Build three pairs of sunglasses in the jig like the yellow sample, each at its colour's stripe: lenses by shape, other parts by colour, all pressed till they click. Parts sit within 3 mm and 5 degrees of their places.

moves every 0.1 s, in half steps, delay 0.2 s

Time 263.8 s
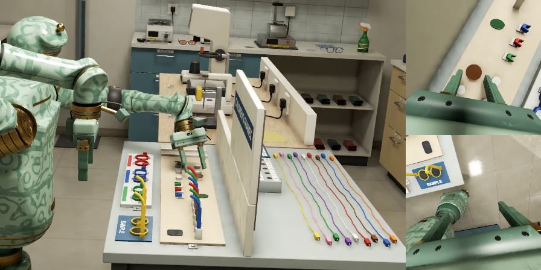C517 R441637622501600500507500400110e372570599 L506684769527589464406515468049e432642828

L503498493531518515500
L503500493531518515500
L501502494529518516500
L501500494527518516500
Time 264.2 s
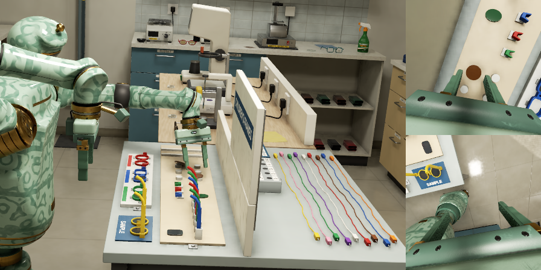C517 R441637622501600500507500400110e372570599 L507683768516596478402512481049e439638822

L501500496523516515500
L502502498518512511500
L500502500511506506500
L500498500504502501500
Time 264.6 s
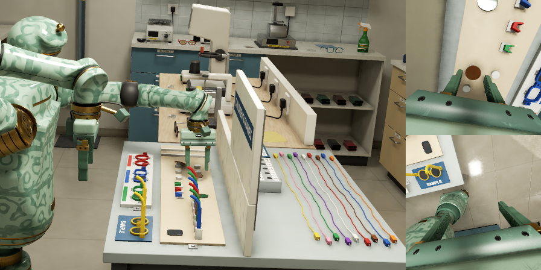C517 R441637622500600500507500400110e372570599 L507684767503600495400503495049e447633812

hold
hold
hold
L498500500
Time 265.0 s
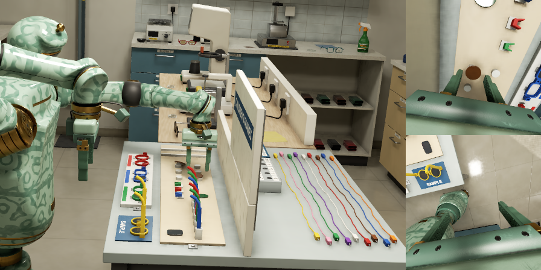C517 R441637622500600500507500400110e372570599 L507684767500600500400500498049e449632809

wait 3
L498512500
L498524502
L498526502
L500520502
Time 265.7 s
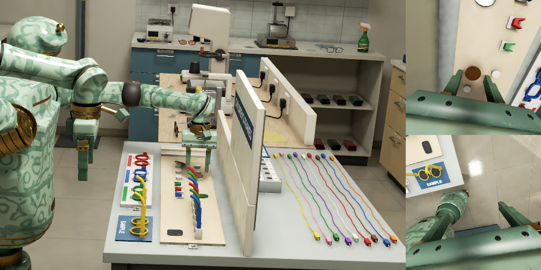C517 R441637622501600500507500400110e372570599 L507685767500600500400500498049e448633809

L500512500
hold
hold
L498500500500500498488
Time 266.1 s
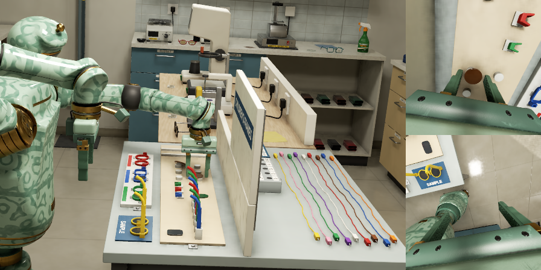C517 R441637622501600500507500400110e372570599 L507689767500600500400500498049e448636809

hold
hold
L500500500500502500496
hold
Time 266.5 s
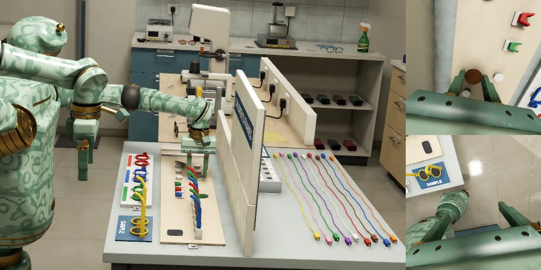C517 R441637622501600500507500400110e372570599 L507689767501600500400501498039e448636810

hold
L500492500
L496482501
L481468509500498500500
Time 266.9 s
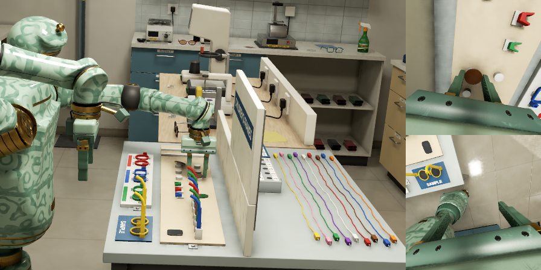C517 R441637622501600500507500400110e372570599 L507689767501600500400501499039e448636810

L463460520
L439468536
L416484548500498502500
L406496555
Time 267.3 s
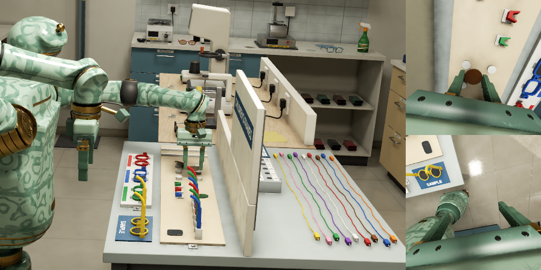C517 R441637622500600501507501400110e372570599 L500682771502600500400502498039e444632817

L404498556500498502500
L403500554500498502500
L403500554501496504500
L405502553
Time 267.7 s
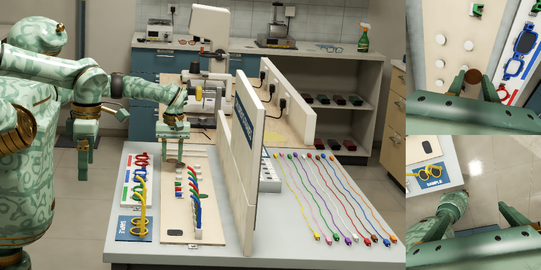C517 R441637622500600501507501400110e372570599 L483682781502600500400502497039e433631830

L411504551
L428512542500498502500
L448518530
L472516515
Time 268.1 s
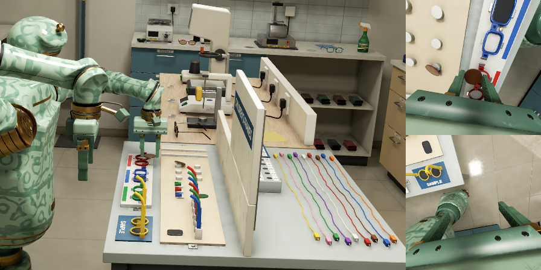C517 R441637622501600501507501400110e372570599 L463683792501600500400501495039e412630843

hold
L498500500500500500500
hold
hold
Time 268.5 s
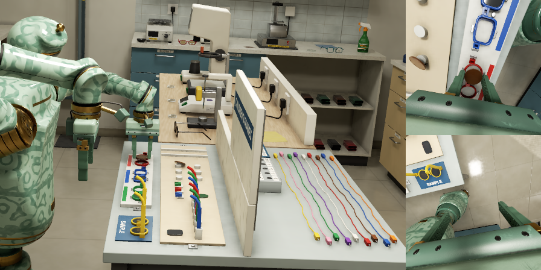C517 R441637622500600501507500400110e372570599 L460685794500600500400500494039e408631845

hold
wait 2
L498510500
L498520502
L500522502
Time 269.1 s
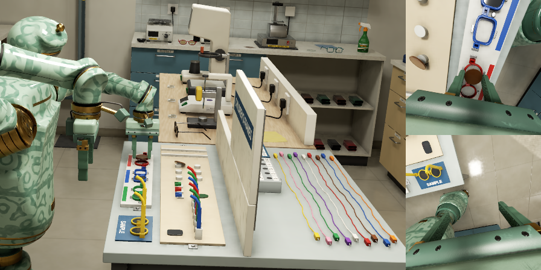C517 R441637622501600500507500400110e372570599 L460685794501600500400501494039e408631845

L500516500
L500508500
hold
hold
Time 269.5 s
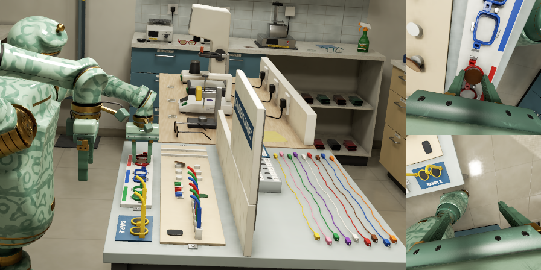C517 R441637622501600500507500400110e372570599 L460689794500600500400500494039e408632845

hold
L500502500500500500510
L500502500500500500505
hold
hold
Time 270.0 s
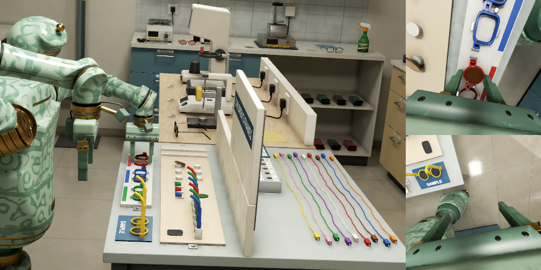C517 R441637622501600500507500400110e372570599 L460689794500600500400500494048e408632845

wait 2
L500496500
L500490500500500500460
L502490500500500500460
L500494500500500500468
hold
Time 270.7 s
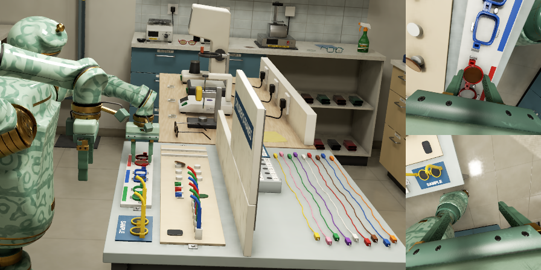C517 R441637622500600500507500400110e372570599 L460688794500600500400500494017e408632845

hold
hold
L500504500
L500510500
L500514500
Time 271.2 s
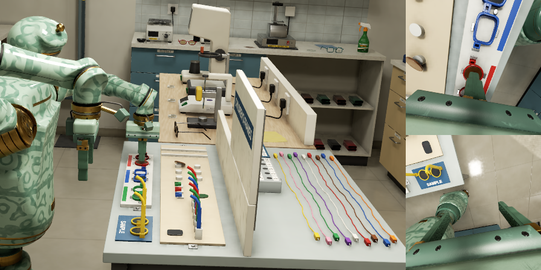C517 R441637622501600500507500400110e372570599 L460687794500600500400500494000e408632845

L500514500
L500516500
L500522500
hold
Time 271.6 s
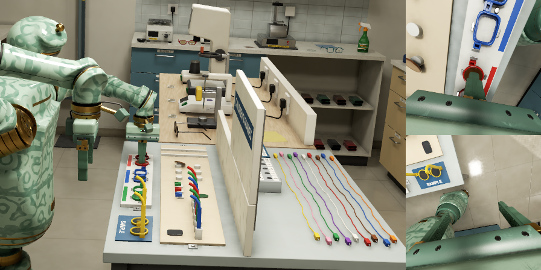C517 R441637621501600500507500400110e372570599 L460689794500600500400500494000e408632845

hold
hold
L498498500
L502476500498500502540
L523464502488506504540
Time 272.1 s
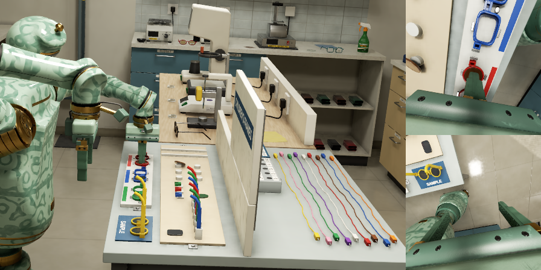C517 R441637621501600501507501400110e373570599 L460689794500600501400500494000e408632845

L543466505479510509540
L562480508472514513515
L575490512470516513500
L579496514469516511500
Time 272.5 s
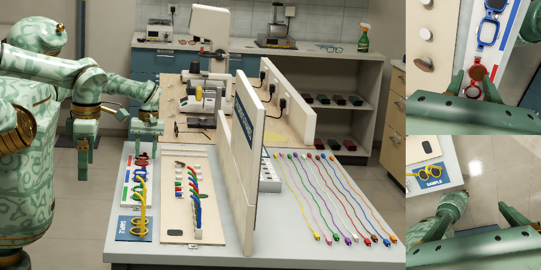C517 R441637621501600500507500400110e372570599 L464684795496600493400496498043e410631844

L579496512467514509500
L579498512469514509500
L575500512469514509500
L560506509475510506500
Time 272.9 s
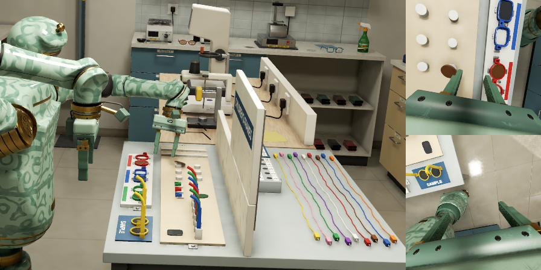C517 R441637622501600500507500400110e372570599 L482683798484594469402487512049e424634836

L541512506480508503500
L521508503
hold
L500500500
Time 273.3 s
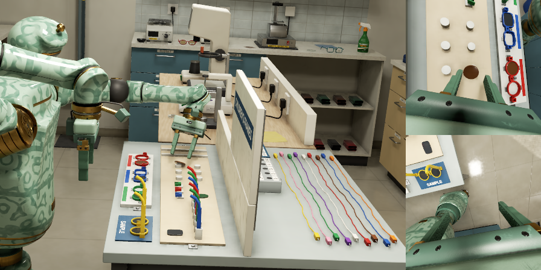C517 R441637622501600500507500400110e372570599 L493684799476586455404485522049e434636828

L498500500
hold
hold
hold
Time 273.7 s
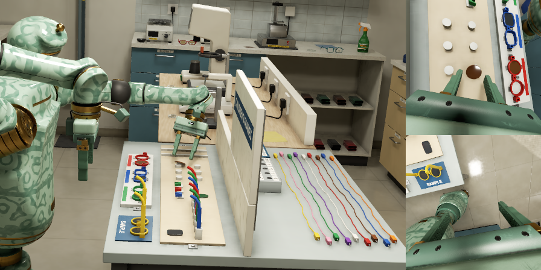C517 R441637622501600500507500400110e372570599 L493684799477586455404486522049e434636828

hold
L495510495498500498500
L493520491498498498500
L490524489
L494516491
L497510494
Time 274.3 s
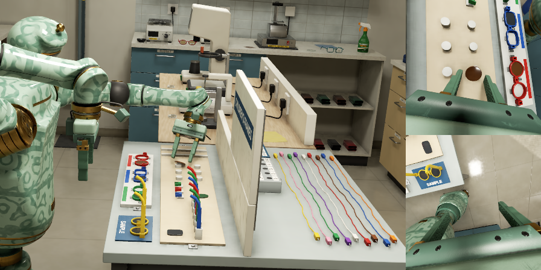C517 R441637622500600500507500400110e372570599 L493687798478586454403487522049e433638829

L497504496
L498502498
hold
hold
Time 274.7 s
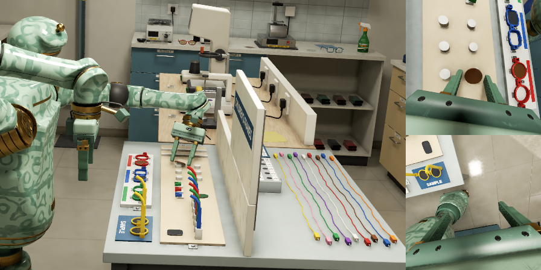C517 R441637622501600500507500400110e372570599 L492689797478586454403487521049e432639829

L500498500498500500487
hold
hold
hold
L498500500502500500497
